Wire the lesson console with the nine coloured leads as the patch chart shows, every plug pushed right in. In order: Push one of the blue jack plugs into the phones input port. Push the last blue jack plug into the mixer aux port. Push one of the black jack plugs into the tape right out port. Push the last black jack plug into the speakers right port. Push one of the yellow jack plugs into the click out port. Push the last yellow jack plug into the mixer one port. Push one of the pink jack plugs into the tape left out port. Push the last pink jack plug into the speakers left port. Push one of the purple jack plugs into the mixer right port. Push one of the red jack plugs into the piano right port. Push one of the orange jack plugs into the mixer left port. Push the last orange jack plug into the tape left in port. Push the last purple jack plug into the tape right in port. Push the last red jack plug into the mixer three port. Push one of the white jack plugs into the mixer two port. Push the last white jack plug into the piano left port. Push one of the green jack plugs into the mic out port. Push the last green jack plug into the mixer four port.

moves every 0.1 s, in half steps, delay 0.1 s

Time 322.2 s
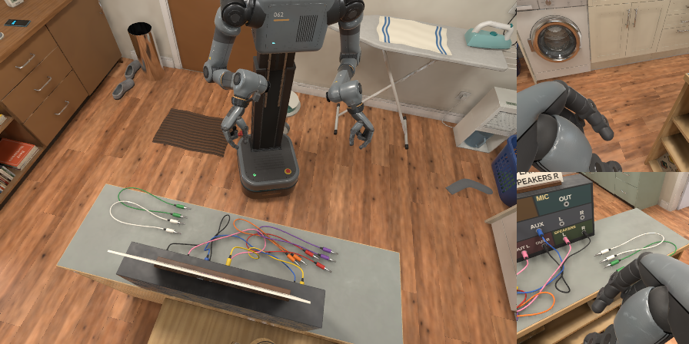C558 R495708407539583460416515448011t517527624i525565625m506544575r487540567e458711508 L614731433479583448402485516012t517473623i525434625m506456575r487460567e616708549

B501499538
R498500499 L498500499 B500499529
R497500501 B500499518
B501499508
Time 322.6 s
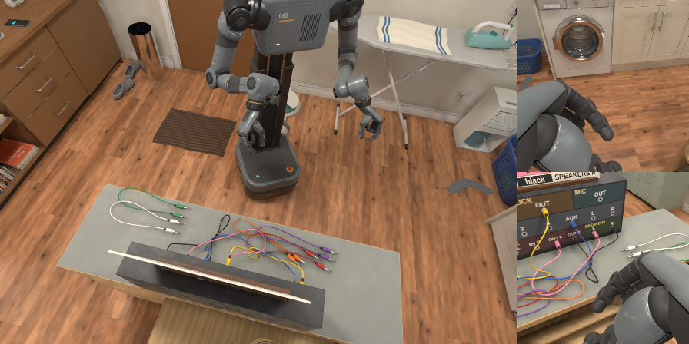C558 R508708405543583464421515441011t517527624i525565625m506544575r487540567e461711501 L624731441483583446401485507012t517473623i525434625m506456575r487460567e615708557

R497500501 L497498498 B506499503
B516499506
B527499515
R501504491 L503506492 B538500528
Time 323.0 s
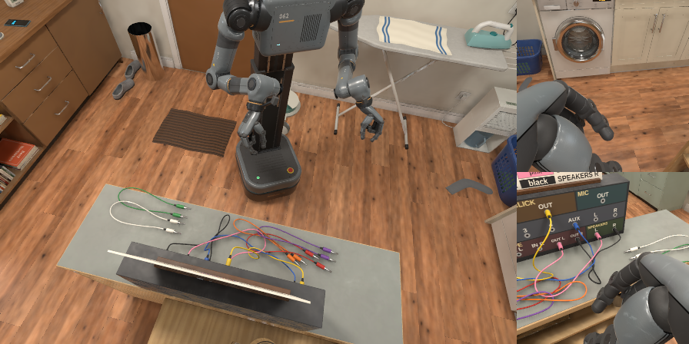C558 R508708400543583463421515441011t517527624i525565625m506544575r487540567e463711496 L624730435484582446401485508012t517473623i525434625m506456575r487460567e616709550

R505504492 L504506493 B548501538
R506502494 B556502542
L506502499 B561503543
B564504544
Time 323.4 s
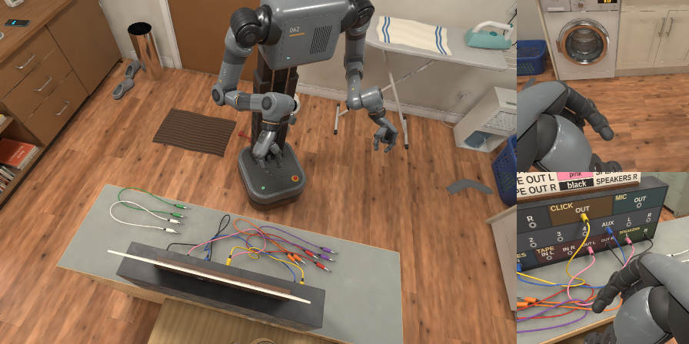C558 R527708375546583468426515435011t517527624i525565625m506544575r487540567e474711468 L640731421488583445401485499012t517473623i525434625m506456575r487460567e622708535

B566505543
L500500500 B566505540
B564505536
B559504530
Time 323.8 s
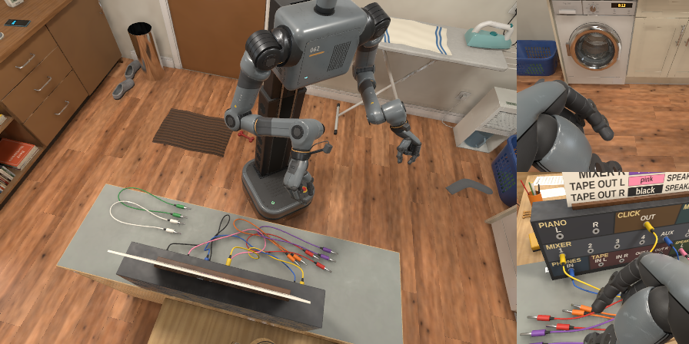C558 R554708349549583473434515427011t517527624i525565625m506544575r487540567e490711435 L661731407494583444402485488012t517473623i525434625m506456575r487460567e630708519

B552504525
B544503520
B533503514
L496498502 B521503507
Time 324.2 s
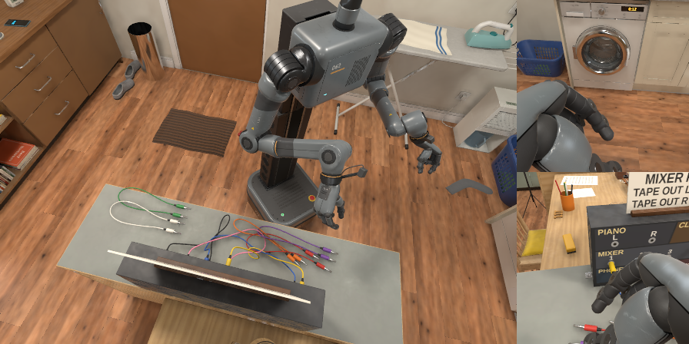C558 R573709333550583477439515422011t517527624i525565625m506544575r487540567e502711417 L675732398498583444403485482012t517473623i525434625m506456575r487460567e636708509

R494496506 B510502501
hold
hold
hold
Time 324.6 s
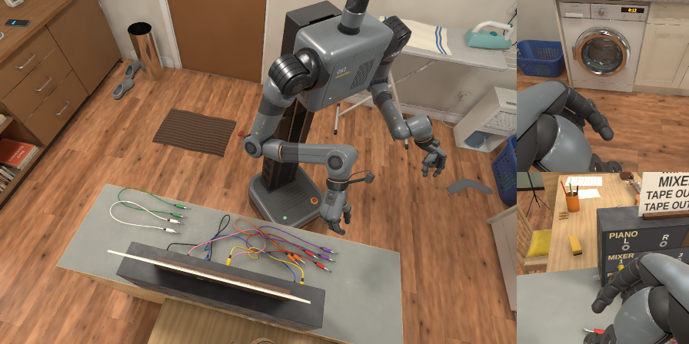C558 R574708331551583477439515422011t517527624i525565625m506544575r487540567e505711412 L677731396498583444403485481012t517473623i525434625m506456575r487460567e639709505

hold
R504502498
hold
L499498502
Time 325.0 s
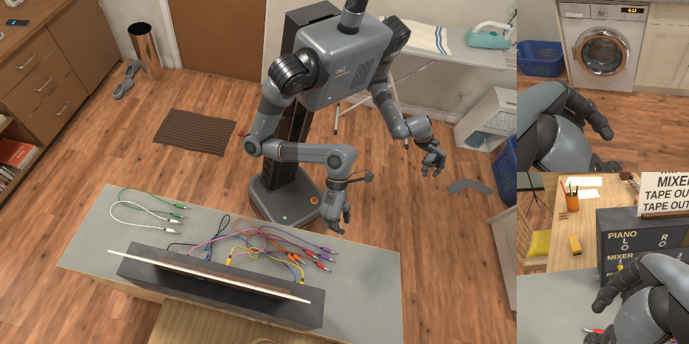C558 R575708330551583477439515422011t517527624i525565625m506544575r487540567e505711412 L678732396498583444403485481012t517473623i525434625m506456575r487460567e639709505

hold
hold
R498514499 B500500500
R496534495500498500500
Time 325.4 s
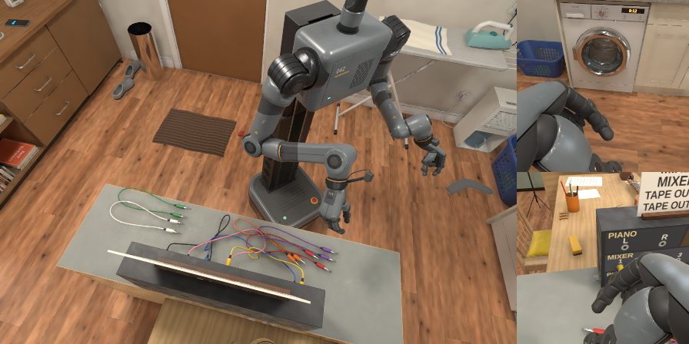C558 R575708331551583477439515422011t517527624i525565625m506544575r487540567e505711412 L677731396498583444403485481012t517473623i525434625m506456575r487460567e639709505

R490564494501496503500
R485586490501496503500
R481602488501496503500e467490529
R481610488501494503500e469490523
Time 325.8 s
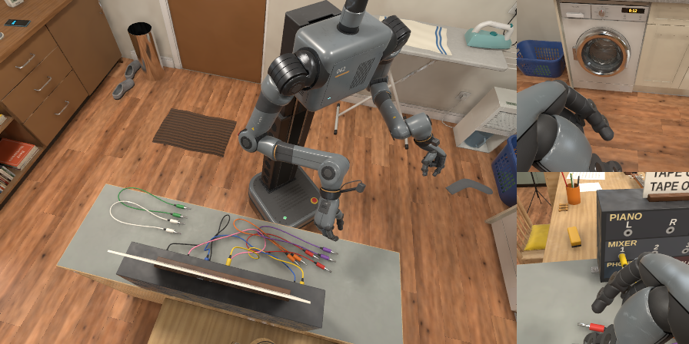C558 R572727328550584479441515420011t517527624i525565625m506544575r487540567e499710419 L677731396498583444403485481012t517473623i525434625m506456575r487460567e639709505

R481612488501494503500e476492518
R483610489500494504500e487494513
R485602490501494503500e494496506
R485590490501496503500e499500502
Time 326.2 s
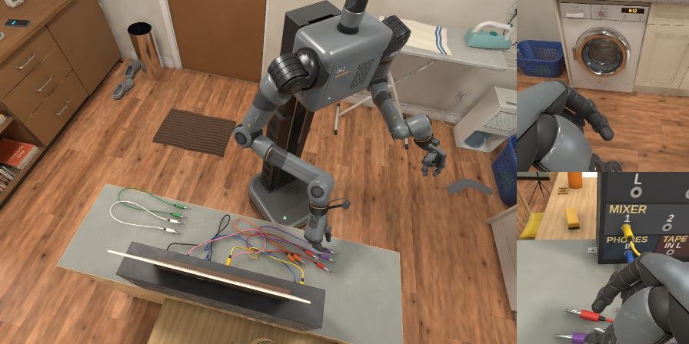C558 R568750326549585481445514418011t517527624i525565625m506544575r487540567e496708421 L677731396498583444403485481012t517473623i525434625m506456575r487460567e639708505

R488564492
R492536495
R497514498
hold
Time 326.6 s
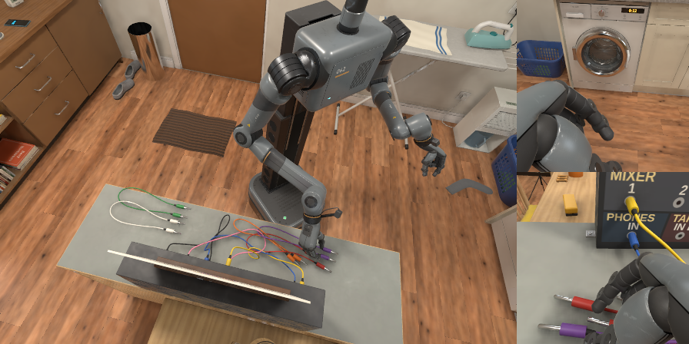C558 R566760324548586482445513418011t517527624i525565625m506544575r487540567e496709421 L677731396498583444403485481012t517473623i525434625m506456575r487460567e639709505

hold
hold
R507506497t500501500i500499500
R513514494500504500500t500505499i500495499m500500499r500500499
R517522492500506500500t500502500i500498500m500500501r500501500
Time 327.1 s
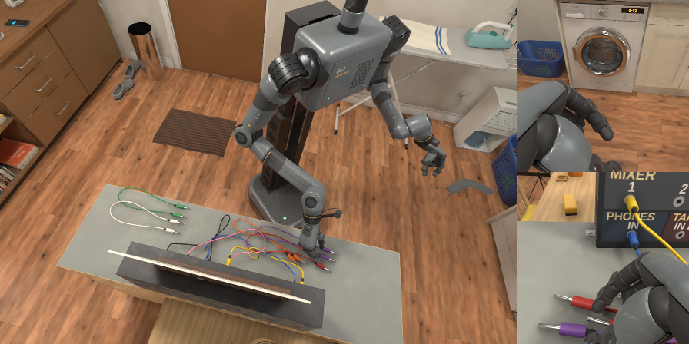C558 R567761324548586481445513418010t517527624i525565625m506544575r487540567e498709421 L677731396498583444403485481012t517473623i525434625m506456575r487460567e639709505

R517526492500506500500t500502500i500498500m500500501r500501500
R515524495t500505499i500496499m500500499r500500499
R509520497t500501500i500499500m500500499r500499500
R506516499i500501500m500499500
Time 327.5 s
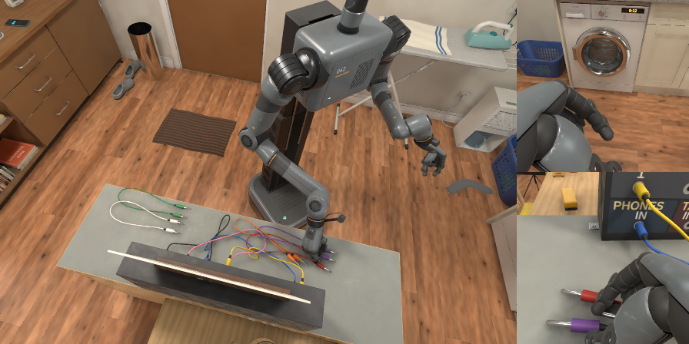C558 R571766322547586480442513420004t517532623i525560624m506544574r487541566e502711420 L678731396498583444403485481012t517473623i525434625m506456575r487460567e639709505

R506510499i500502501m500500501
R503504499
hold
R500502500t500502500i500498500
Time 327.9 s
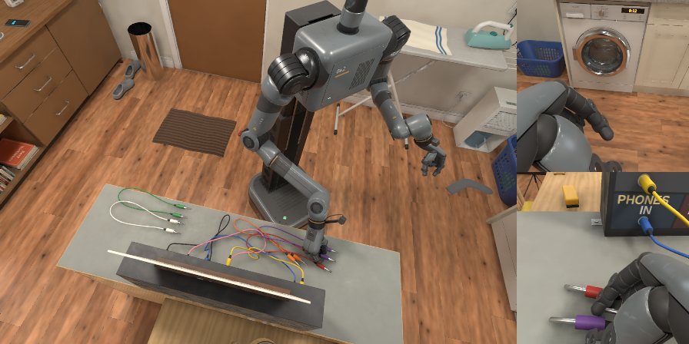C558 R571767322547586480442513420006t517531623i525562625m506544575r487540566e503711419 L677731396498583444403485481012t517473623i525434625m506456575r487460567e639709505

Rt500505500i500495500
Ri500495500
Rt500502500
Rt500503499i500496498m500500499
